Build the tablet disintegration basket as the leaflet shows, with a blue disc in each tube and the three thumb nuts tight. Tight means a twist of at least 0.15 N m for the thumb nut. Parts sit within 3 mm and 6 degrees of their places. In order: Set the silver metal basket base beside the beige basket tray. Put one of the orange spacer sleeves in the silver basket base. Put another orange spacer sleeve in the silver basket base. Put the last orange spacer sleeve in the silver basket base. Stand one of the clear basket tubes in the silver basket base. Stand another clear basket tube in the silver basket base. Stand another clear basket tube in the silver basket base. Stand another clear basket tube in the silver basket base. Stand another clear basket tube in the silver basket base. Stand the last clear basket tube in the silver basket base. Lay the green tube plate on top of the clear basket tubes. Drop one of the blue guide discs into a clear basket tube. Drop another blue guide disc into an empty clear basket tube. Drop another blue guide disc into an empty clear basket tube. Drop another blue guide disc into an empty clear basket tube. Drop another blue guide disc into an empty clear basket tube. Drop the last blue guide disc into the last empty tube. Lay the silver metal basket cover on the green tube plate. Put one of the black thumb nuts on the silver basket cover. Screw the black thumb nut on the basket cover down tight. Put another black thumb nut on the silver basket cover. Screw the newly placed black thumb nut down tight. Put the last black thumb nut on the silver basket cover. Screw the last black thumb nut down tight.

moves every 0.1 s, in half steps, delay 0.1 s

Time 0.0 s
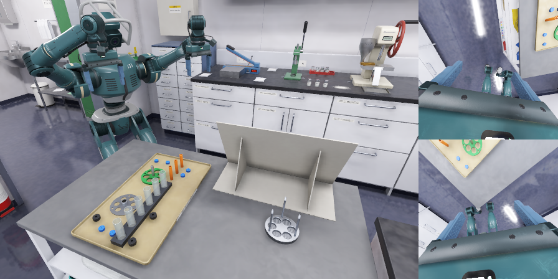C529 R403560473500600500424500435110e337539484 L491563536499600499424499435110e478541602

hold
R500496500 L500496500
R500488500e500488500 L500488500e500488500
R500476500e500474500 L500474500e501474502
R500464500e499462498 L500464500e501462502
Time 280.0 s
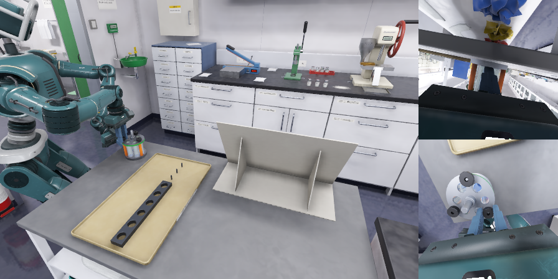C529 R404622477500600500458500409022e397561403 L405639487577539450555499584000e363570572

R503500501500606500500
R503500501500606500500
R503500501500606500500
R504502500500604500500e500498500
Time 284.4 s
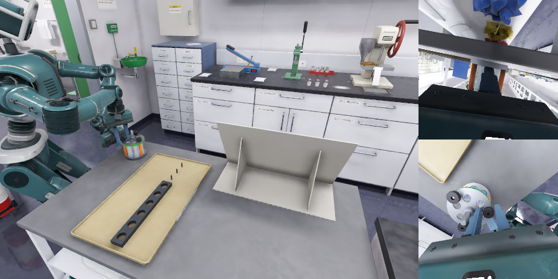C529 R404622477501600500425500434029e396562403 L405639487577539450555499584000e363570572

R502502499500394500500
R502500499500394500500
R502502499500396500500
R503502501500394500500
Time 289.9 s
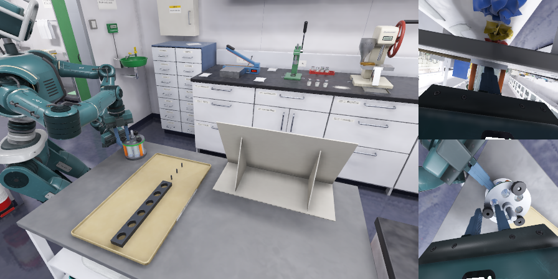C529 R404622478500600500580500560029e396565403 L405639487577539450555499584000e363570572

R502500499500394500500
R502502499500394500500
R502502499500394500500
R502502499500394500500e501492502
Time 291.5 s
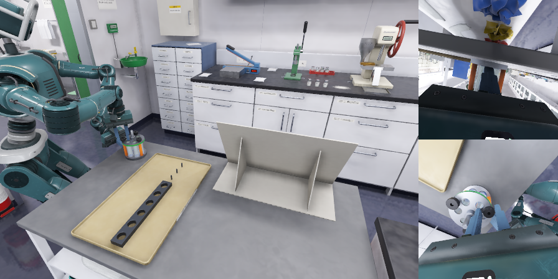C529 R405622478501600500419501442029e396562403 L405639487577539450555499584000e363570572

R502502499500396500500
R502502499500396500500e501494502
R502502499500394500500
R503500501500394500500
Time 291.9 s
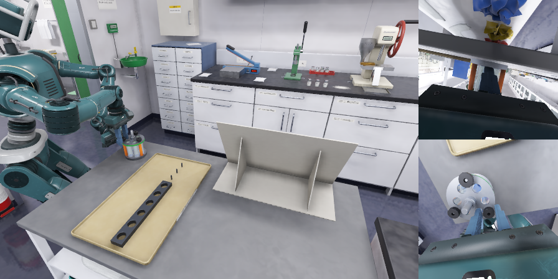C529 R404622477500600500483500401029e397561403 L405639487577539450555499584000e363570572

R502500499500394500500
R502502499500394500500e501492502
R503502501500396500500
R503502501500396500500
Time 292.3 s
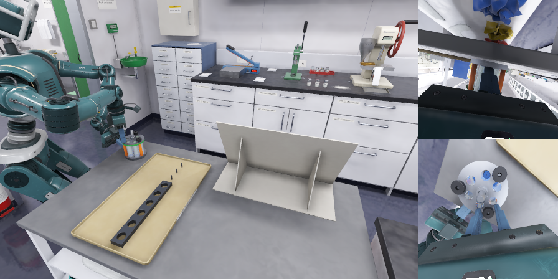C529 R404622477501600500549500413029e397560403 L405639487577539450555499584000e363570572

R502500499500402500500
R502502499498438501500
R502502499498476501500
hold
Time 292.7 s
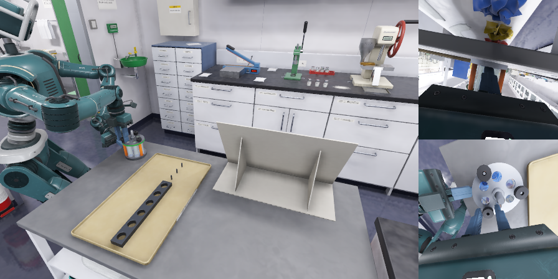C529 R404622478500600500592500462029e397560403 L405639487577539450555499584000e363570572

hold
hold
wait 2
R503500501500516500486
R503502501500536500500
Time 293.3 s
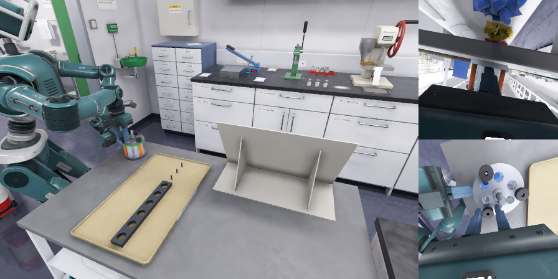C529 R404622477500600499591499458028e397560403 L405639487577539450555499584000e363570572

R502502499500564500500
R502502499500590500500e500498500
R502502499500604500500
R502502499500606500500
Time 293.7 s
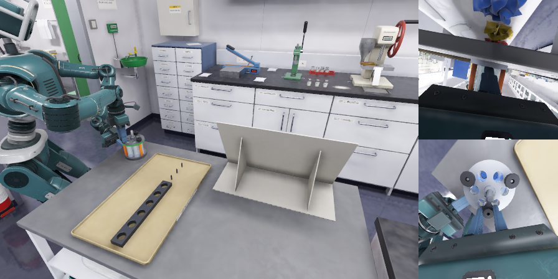C529 R404622478500600499560499420022e397560403 L405639487577539450555499584000e363570572

R502502499500606500490
R503502501500606500500
R501502502500606500500e501500502
R501502502500604500500
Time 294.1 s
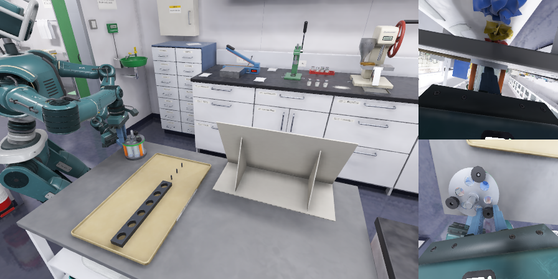C529 R404622477500600500476500403022e397561403 L405639487577539450555499584000e363570572

R501502502500604500500
R501502502500606500500
R501502502500606500500
R502502504500604500500e502500504
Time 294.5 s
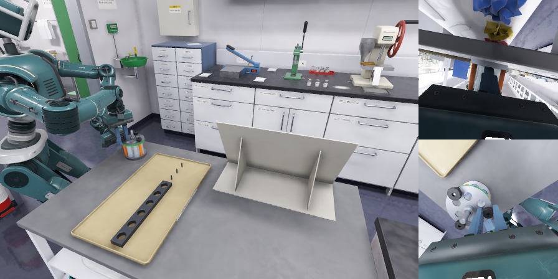C529 R404622477500600500415500448022e396562402 L405639487577539450555499584000e363570572

R504502503500604500500
R504502503500606500500
R504502503500606500500
R504502503500606500500
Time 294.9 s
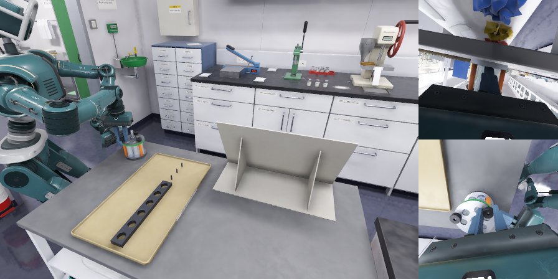C529 R404622477500600500401500513022e396562403 L405639487577539450555499584000e363570572

R504502503500606500500e502498504
R504502503500606500500
R504502503500606500500
R505502502500604500500
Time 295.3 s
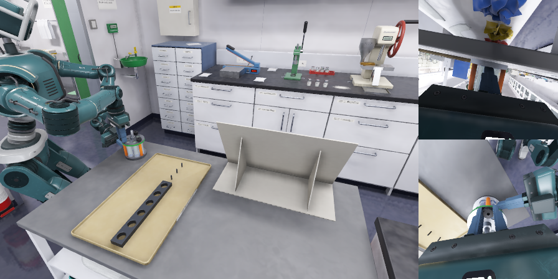C529 R404622477500600500439500579022e396563402 L405639487577539450555499584000e363570572

R505502502500604500500
R505502502500606500500
R505502502499606498500e502502504
R505502502499606498500
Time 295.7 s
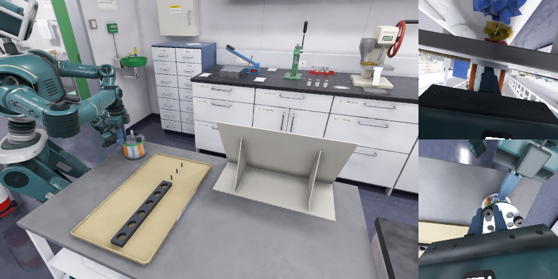C529 R404622477500600500512500599022e396564402 L405639487577539450555499584000e363570572

R504502500500606500500
R504502500500606500500e501500502
R504502500500606500500
R504502500498598501500
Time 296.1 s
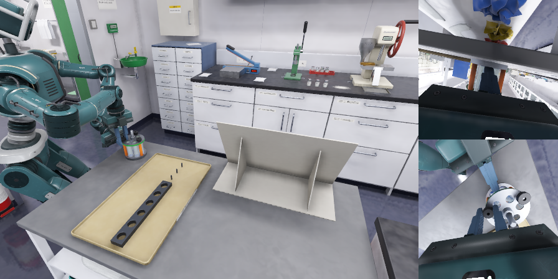C529 R404622478500600500578500562022e396565402 L405639487577539450555499584000e363570572

R504502500498562501500
R504502500500524500500
hold
hold
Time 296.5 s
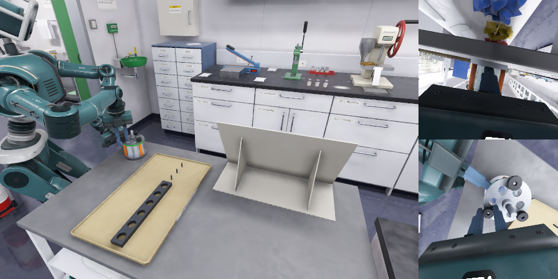C529 R404622478500600500596500529022e396565403 L405639487577539450555499584000e363570572

R504502498500484500515
R504502498500464500507
R504502498500434500500
R503502501500408500500
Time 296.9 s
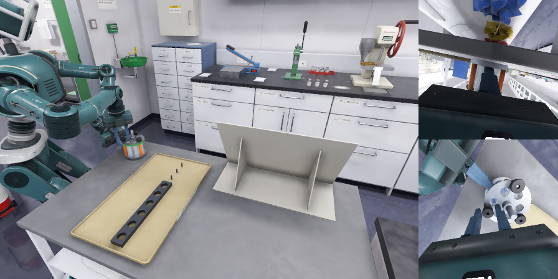C529 R404623477500600500589500546029e396565402 L405639487577539450555499584000e363570572

R503502501500396500500e503490505
R503502501500396500500
R502502499500396500500
R500502500500394500500
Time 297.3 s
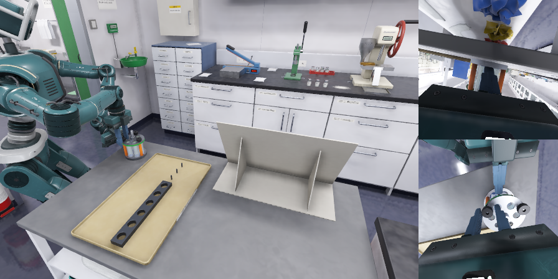C529 R405623478500600500534500594029e396564403 L405639487577539450555499584000e363570572

R502502499500394500500
R502500499500394500500
R502500499500394500500e501494502
R500502500500394500500
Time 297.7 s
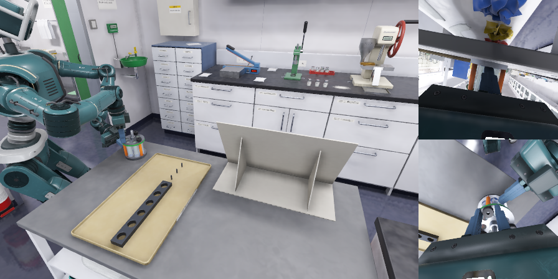C529 R404623477501600500449500586029e396563403 L405639487577539450555499584000e363570572

R503502501500396500500
R503502501501396502500
R503502501501394502500e502492504
R502502499500394500500
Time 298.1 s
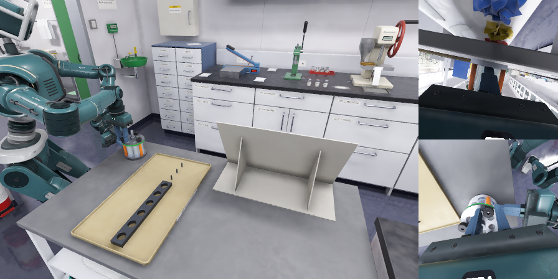C529 R404623478500600500403500525029e396563403 L405639487577539450555499584000e363570572

R502500499500394500500
R502500499500394500500
R503500501500396500500
R502502499500396500500e501492502
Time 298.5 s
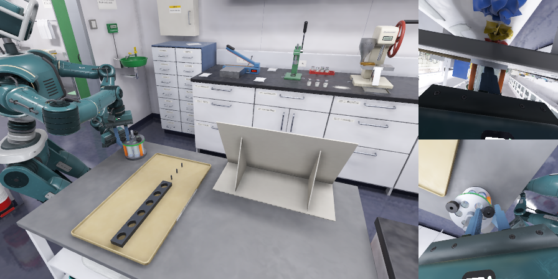C529 R404623478500600500409500458029e396562403 L405639487577539450555499584000e363570572

R502502499500394500500
R502502499500394500500
R503502501500394500500
R503502501498394501500
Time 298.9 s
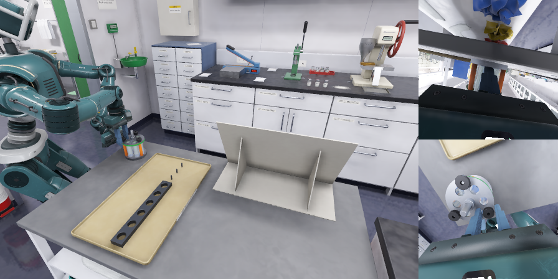C529 R405623477501600500474500403029e396561403 L405639487577539450555499584000e363570572

R500502500498396501500
R500500500501396502500e501490502
R502500499501394502500
R504502500500394500500
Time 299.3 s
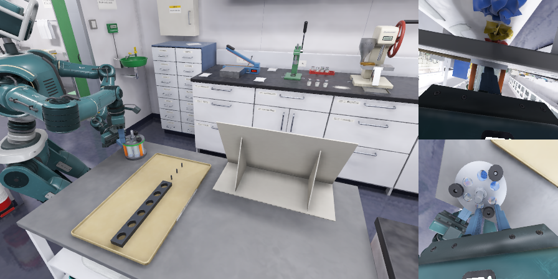C529 R404622478500600500540500408029e397560403 L405639487577539450555499584000e363570572

R502502499500394500500
R502502499500402500500
R502502499500438500500
hold
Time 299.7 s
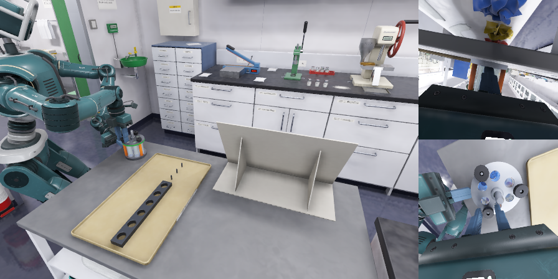C529 R404623477500600500592500461029e397560403 L405639487577539450555499584000e363570572

hold
hold
R503500501500514500482
R503500501500534500500
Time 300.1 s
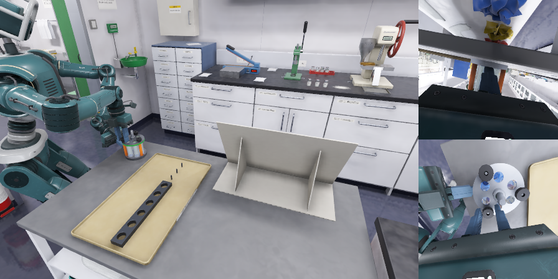C529 R404623478500600500591500458028e397560403 L405639487577539450555499584000e363570572

R502502499500564500500
R502502499500590500500e500500500
R502502499500604500500
R502502499500606500500
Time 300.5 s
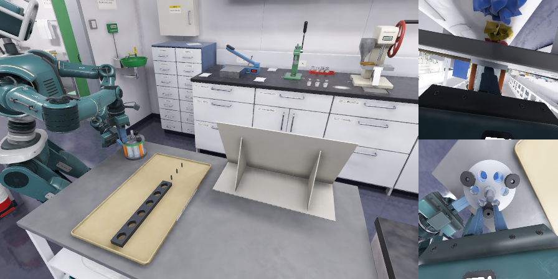C529 R404622478501600500552500414022e397560403 L405639487577539450555499584000e363570572

R502502499500606500500e500500500
R502502499500604500500
R501502502500604500500
R501502502500606500500
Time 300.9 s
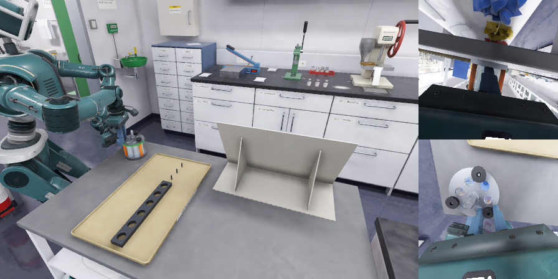C529 R404623477501600500477500403022e396561403 L405639487577539450555499584000e363570572

R501502502501606502500
R501502502501604502500e500502500
R501502502500604500500
R501502502500604500500
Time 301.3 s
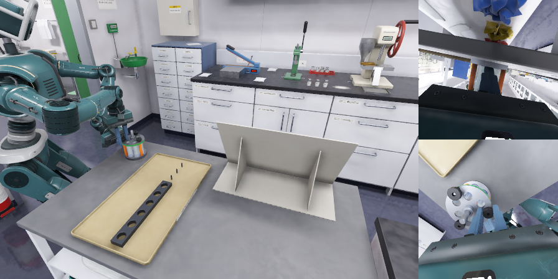C529 R404623477500600500415500447022e396562403 L405639487577539450555499584000e363570572

R502502504500602500500
R504502503500594500500e502500504
R504502503500558500500
R504502503500522500500
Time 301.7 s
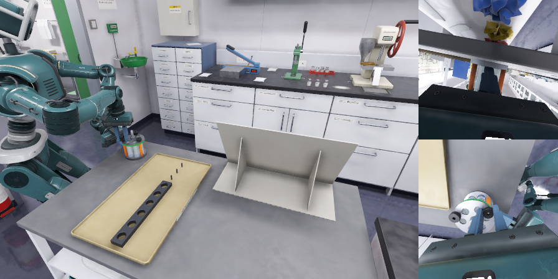C529 R404623477500600499400500506022e396562403 L405639487577539450555499584000e363570572

hold
hold
R504502503500512500500
R504502503500528500500
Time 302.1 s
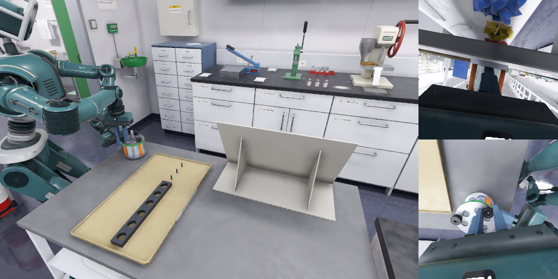C529 R404623477500600499401500512022e396562403 L405639487577539450555499584000e363570572

R504502503502546499500
R504502503502556499500
R504502503500548500500
R504502503500534500500
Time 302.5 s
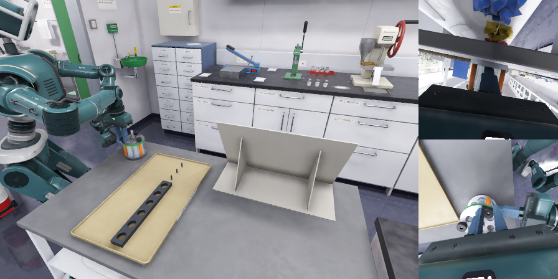C529 R404623477500600499409500542022e396563403 L405639487577539450555499584000e363570572

R504502503502518499500
hold
hold
R504502503500514500500
